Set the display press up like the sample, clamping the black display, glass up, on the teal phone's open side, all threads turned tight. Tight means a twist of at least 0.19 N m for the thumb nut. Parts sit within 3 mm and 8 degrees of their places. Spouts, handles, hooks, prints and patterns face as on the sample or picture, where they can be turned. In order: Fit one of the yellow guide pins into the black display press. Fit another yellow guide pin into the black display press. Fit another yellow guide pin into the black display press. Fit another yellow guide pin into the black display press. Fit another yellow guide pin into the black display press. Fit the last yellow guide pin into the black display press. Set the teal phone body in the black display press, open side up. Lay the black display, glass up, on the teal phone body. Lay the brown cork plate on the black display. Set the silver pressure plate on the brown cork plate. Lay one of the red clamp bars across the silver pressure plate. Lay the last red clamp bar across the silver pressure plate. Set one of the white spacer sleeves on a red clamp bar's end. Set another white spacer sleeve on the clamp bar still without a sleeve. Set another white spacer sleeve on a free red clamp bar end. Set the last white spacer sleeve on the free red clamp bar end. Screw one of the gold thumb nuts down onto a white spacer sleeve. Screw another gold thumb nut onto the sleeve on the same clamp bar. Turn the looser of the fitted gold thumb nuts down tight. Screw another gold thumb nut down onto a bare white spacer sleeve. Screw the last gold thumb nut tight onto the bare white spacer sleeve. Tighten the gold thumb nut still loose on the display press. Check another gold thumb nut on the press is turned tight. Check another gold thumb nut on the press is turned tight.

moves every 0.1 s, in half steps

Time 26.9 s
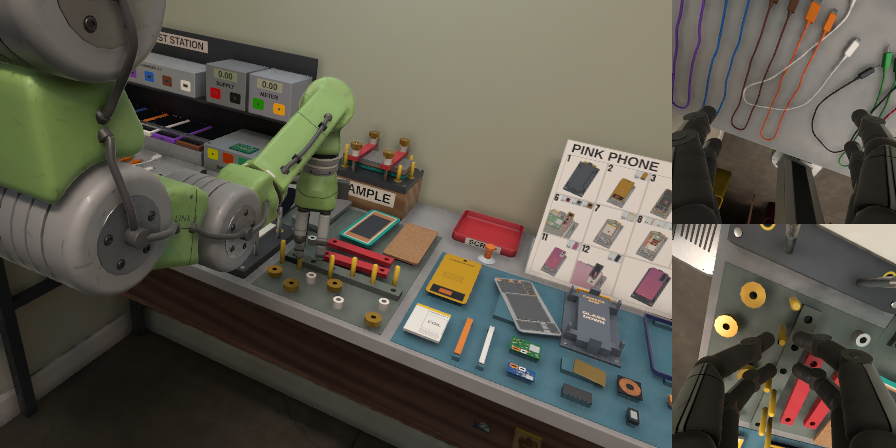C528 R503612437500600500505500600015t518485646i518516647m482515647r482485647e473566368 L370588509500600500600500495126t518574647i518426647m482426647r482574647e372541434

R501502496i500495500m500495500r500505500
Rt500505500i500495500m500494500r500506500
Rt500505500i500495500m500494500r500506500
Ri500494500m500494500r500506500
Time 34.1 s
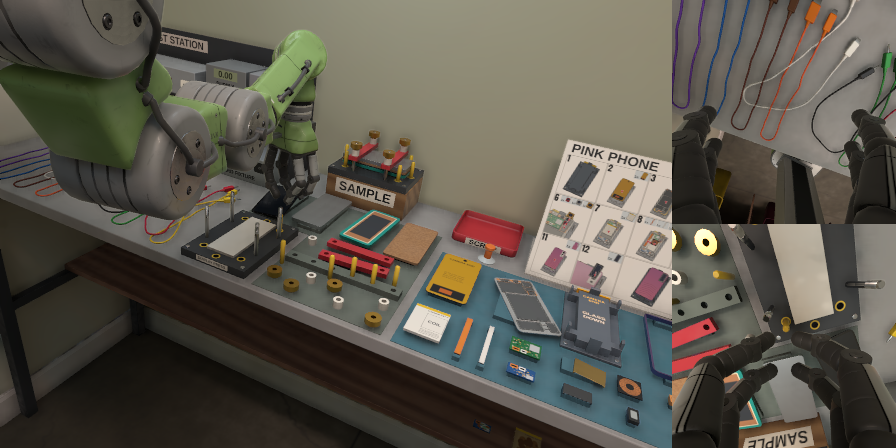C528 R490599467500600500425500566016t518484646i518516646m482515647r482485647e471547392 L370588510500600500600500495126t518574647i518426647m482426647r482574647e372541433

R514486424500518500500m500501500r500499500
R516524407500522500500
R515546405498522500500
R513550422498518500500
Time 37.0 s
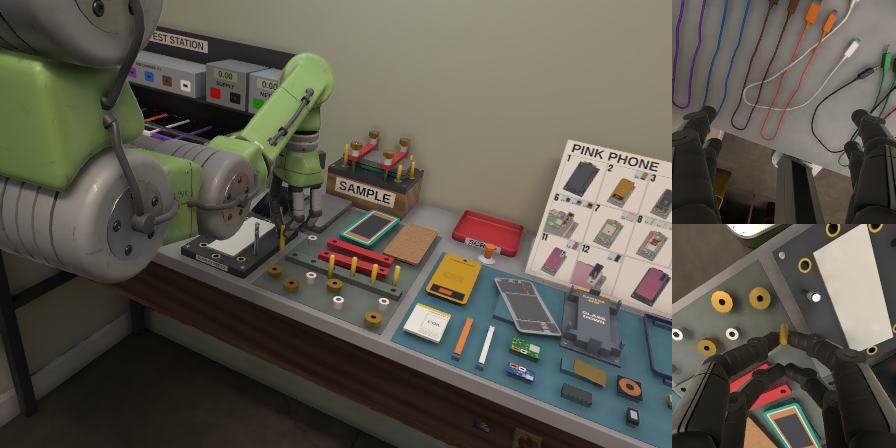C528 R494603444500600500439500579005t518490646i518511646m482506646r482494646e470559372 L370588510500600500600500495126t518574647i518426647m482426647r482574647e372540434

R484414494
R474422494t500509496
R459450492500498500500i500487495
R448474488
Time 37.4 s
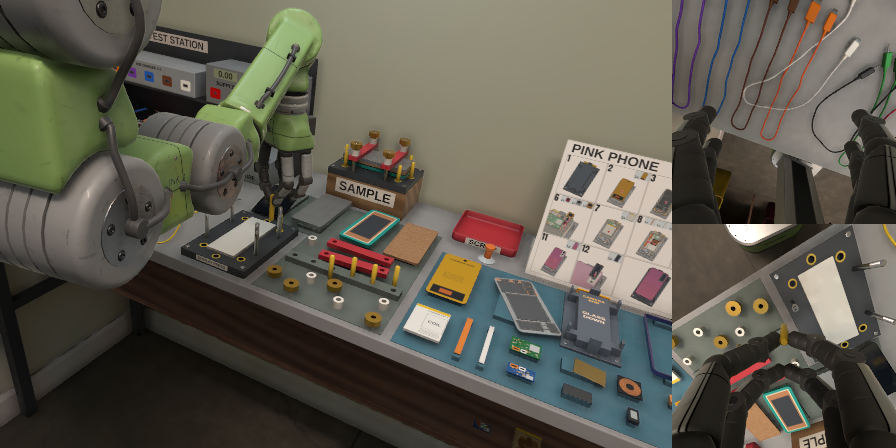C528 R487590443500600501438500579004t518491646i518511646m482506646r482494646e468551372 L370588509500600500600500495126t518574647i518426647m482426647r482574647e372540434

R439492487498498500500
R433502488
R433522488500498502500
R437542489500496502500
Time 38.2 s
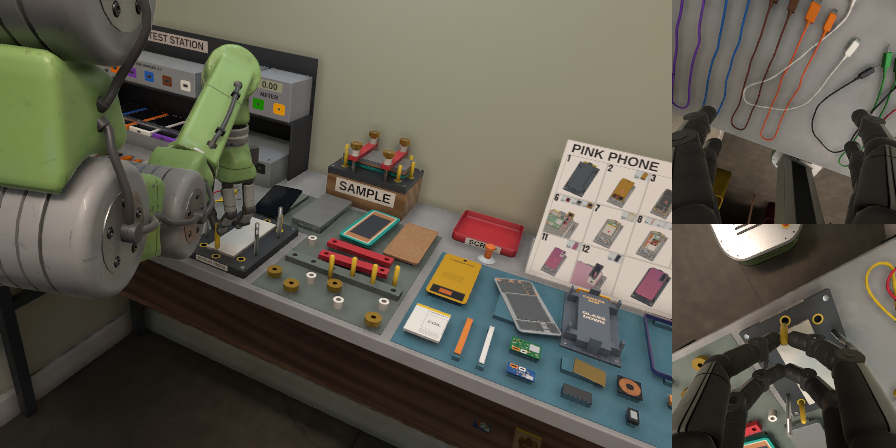C528 R465606439500600500437500577004t518491646i518511646m482506646r482494646e459563365 L370588509500600500600500495126t518574647i518426647m482426647r482574647e372540434

R493518498
hold
hold
hold
R501504496
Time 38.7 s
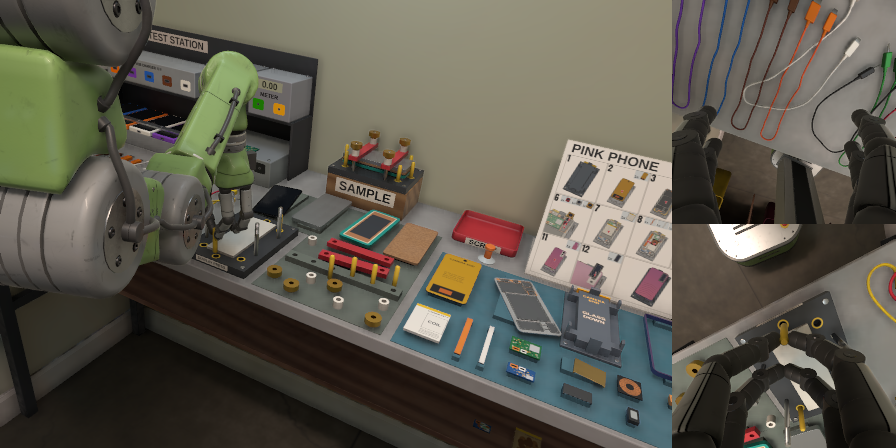C528 R465608439500600500437500577004t518491646i518511646m482506646r482494646e459565365 L370588509500600500600500495126t518574647i518426647m482426647r482574647e372540434

R503510497
R503510497
R501506498
R501506496
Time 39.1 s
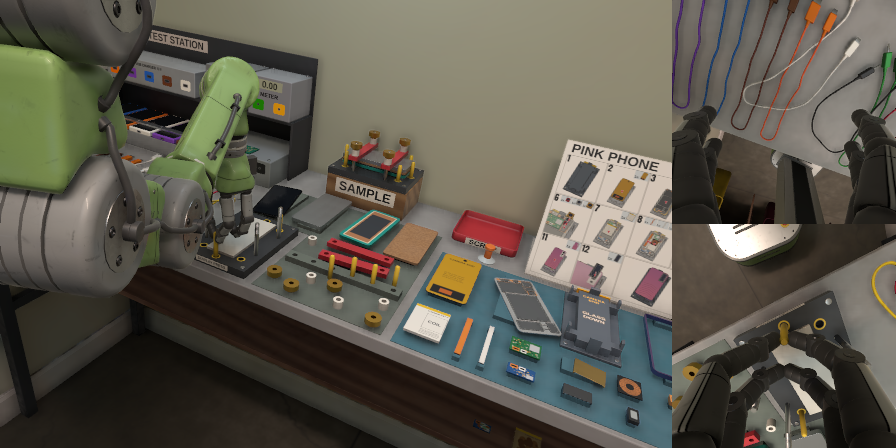C528 R465610439499600500437500577004t518491646i518511646m482506646r482494646e459566364 L370588509500600500600500495126t518574647i518426647m482426647r482574647e372540434

R501506496
R501506498
R500504498
hold
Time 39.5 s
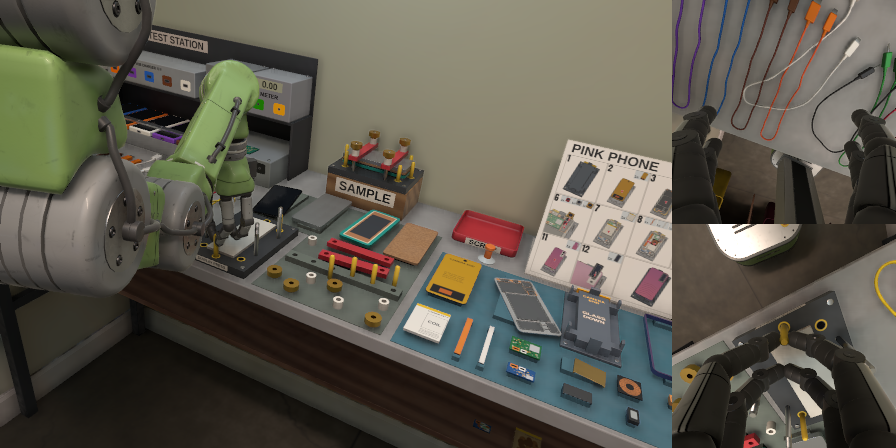C528 R465611439500600500437500577004t518491646i518511646m482506646r482494646e459566364 L370588509500600500600500495126t518574647i518426647m482426647r482574647e372540434

hold
hold
Rt500504498i500493497m500494497r500506497
R501498498t500500501i500499500m500499500r500501500
Rt500499500i500501500m500501500r500499500
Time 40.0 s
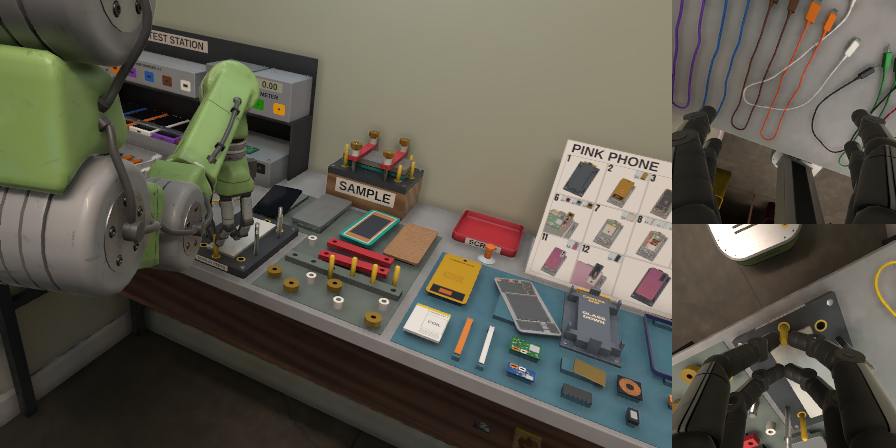C528 R465611439500600500437500577005t518490647i518511646m482506646r482494646e459566364 L370588509500600500600500495126t518574647i518426647m482426647r482574647e372540434

R501494498t500499500i500502500m500502500r500498500
R499486496t500498499i500502500m500502500r500498500
R498478499t500497500i500503500m500503500r500497500
R498474499t500497500i500503500m500503500r500497500
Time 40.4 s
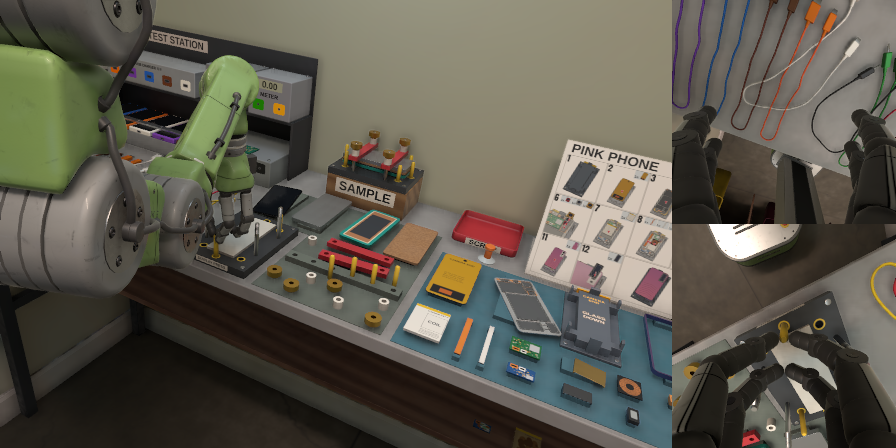C528 R465608439500600500437500577010t518487646i518513647m482509646r482491646e459565364 L370588509500600500600500495126t518574647i518426647m482426647r482574647e372540434

R500476498i500501500m500505500r500495500
Rm500505500r500495500
hold
hold
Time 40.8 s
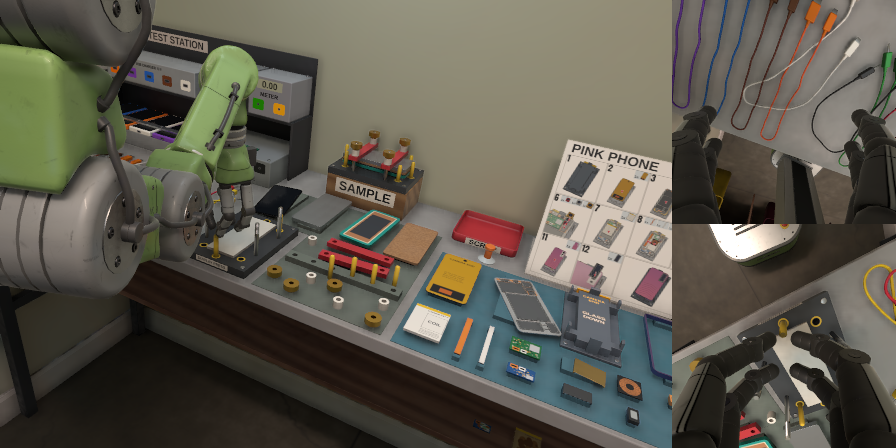C528 R465606439500600500437500577013t518486647i518515647m482514646r482486646e459564365 L370588509500600500600500495126t518574647i518426647m482426647r482574647e372540434

hold
Rt500503500i500497500m500498501r500502501
Rt500505500i500495500m500496501r500504501
Rt500505500i500495500
R501500496t500505500i500495500m500494500r500506500
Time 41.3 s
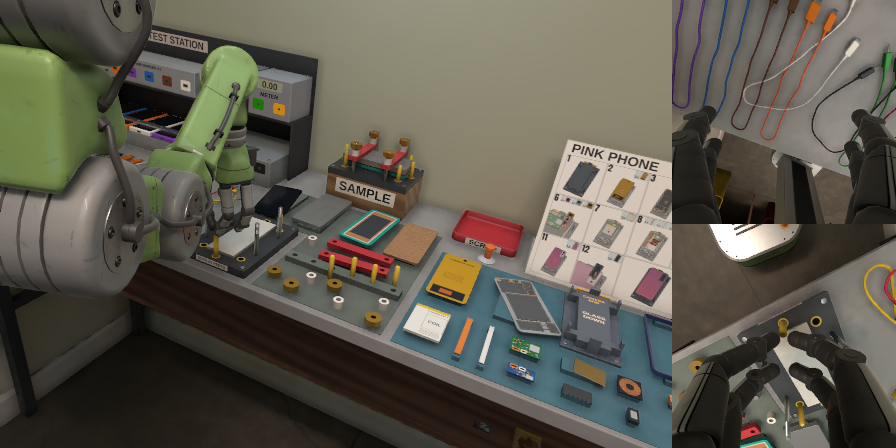C528 R465606439500600500437500577005t518490647i518511647m482512647r482488647e459564365 L370588509500600500600500495126t518574647i518426647m482426647r482574647e372540434

R501504498t500505500i500495500m500494500r500506500
R501508498t500505500i500495500m500494500r500506500
R499510496t500503499i500496498m500495498r500505498
R499514496t500509496i500487494m500487494r500513494
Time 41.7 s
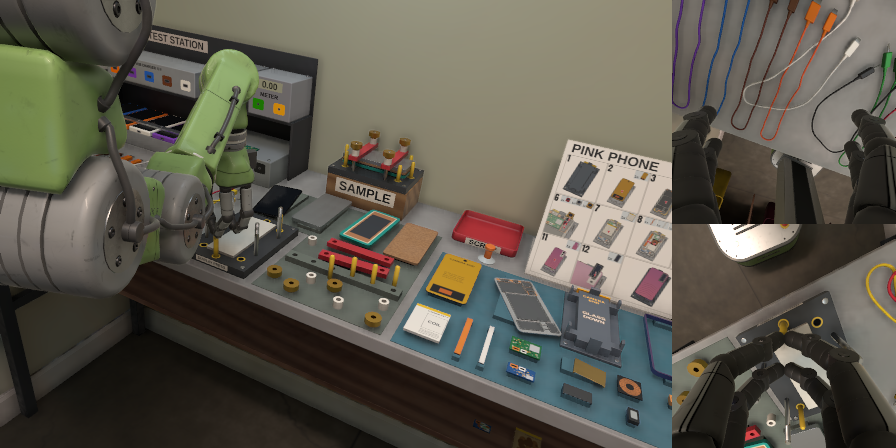C528 R465607439499600500437500577000t518494647i518507647m482507647r482493647e459565365 L370588509500600500600500495126t518574647i518426647m482426647r482574647e372540434

R500518494t500507497i500489495m500490495r500510495
R501516496i500490496
R501512496
R501510496500500498500
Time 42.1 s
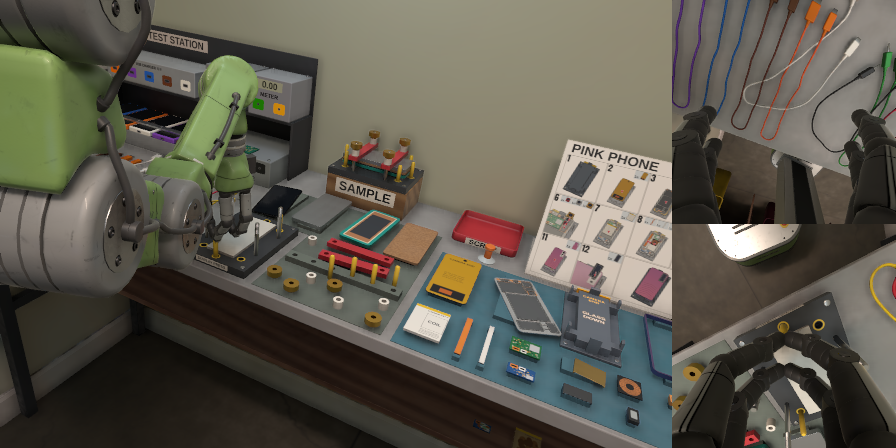C528 R465609439499600500437499577000t518495646i518507646m482506647r482494647e459566364 L370588509500600500600500495126t518574647i518426647m482426647r482574647e372540434

hold
hold
R501502496
R501492496t500502499i500495498m500495498r500505498
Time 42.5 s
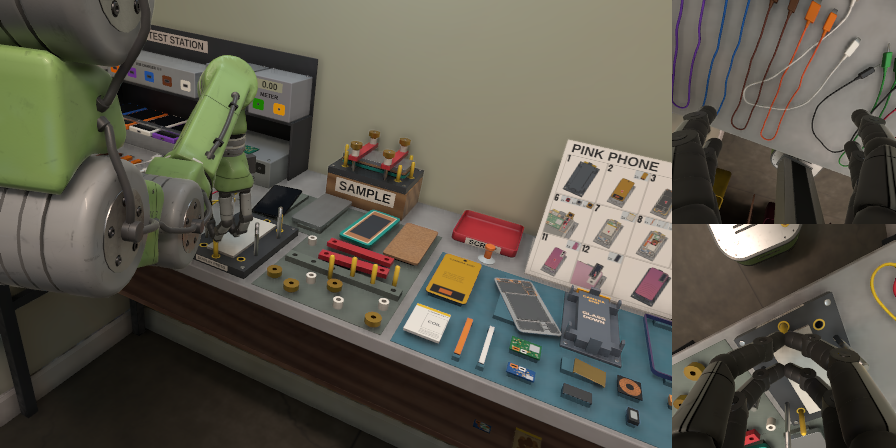C528 R465609439500600500437500577000t518495646i518507646m482506647r482494647e459566365 L370588509500600500600500495126t518574647i518426647m482426647r482574647e372540434

R501478498t500494500i500503499m500504499r500496499
R501464498t500489500i500509500m500510500r500490500
R514448497502496500500t500490500m500510500r500490500
R532444494500492500500i500508501
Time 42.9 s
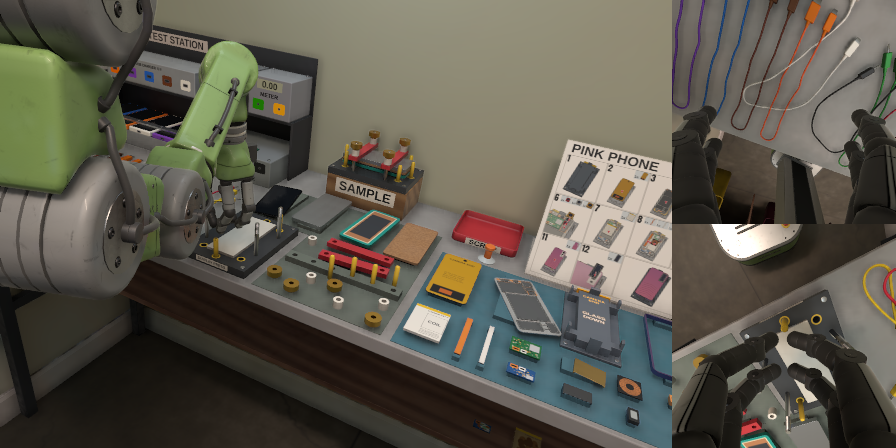C528 R466602439500600500436500577011t518486646i518513646m482513646r482487646e459562365 L370588509500600500600500495126t518574647i518426647m482426647r482574647e372540434

R562458493500486500500
R585482493500480500500
R599496493500476500500
R603498492500476500500
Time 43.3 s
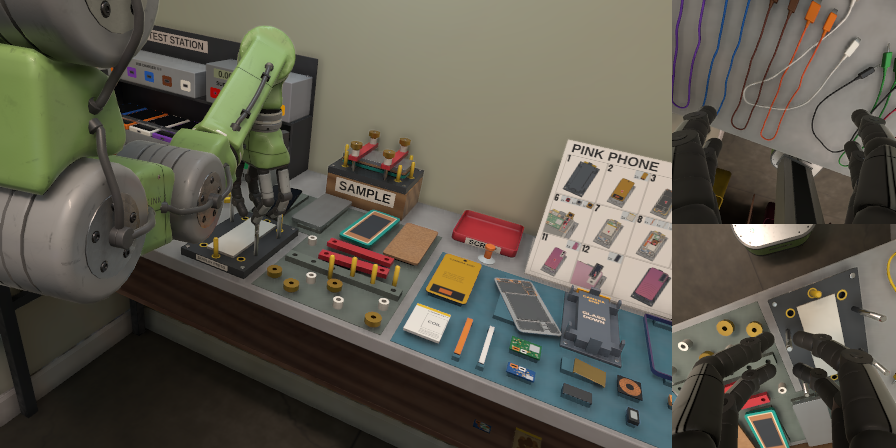C528 R481597438500600500426500568017t518484647i518517647m482516647r482484647e465557366 L370588509500600500600500495126t518574647i518426647m482426647r482574647e372540434

R607500490500476500500
R604504488500476498500
R600522489501476498500
R595540491501478498500
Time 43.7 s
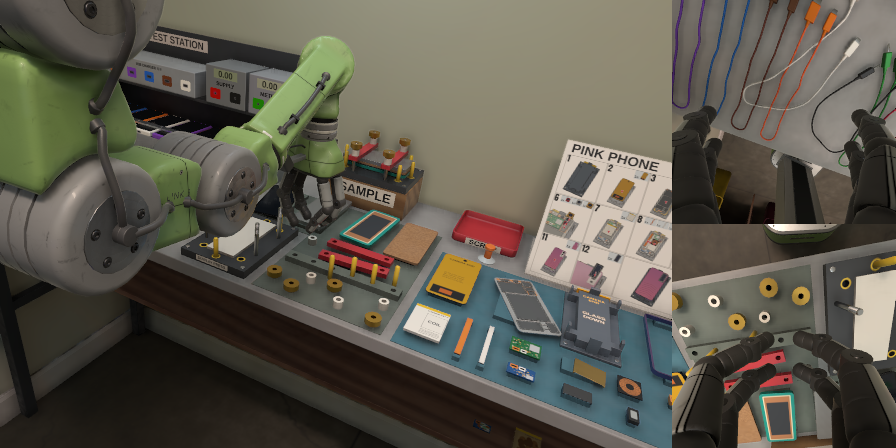C528 R503599437500600500416500554017t518484647i518517647m482516647r482484647e473556368 L370588509500600500600500495126t518574647i518426647m482426647r482574647e372540433

R572546492500484498500
R546536495502490500500
R520520497502496500500
R505506497
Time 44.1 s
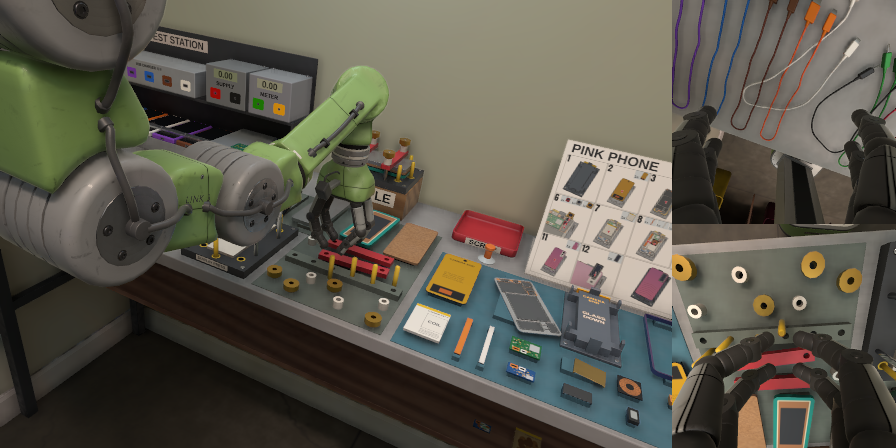C528 R514607436499600500411499546017t518484647i518517647m482516647r482484647e478558369 L370588510500600500600500495126t518574647i518426647m482426647r482574647e372540433

hold
hold
R501508498
R503518497
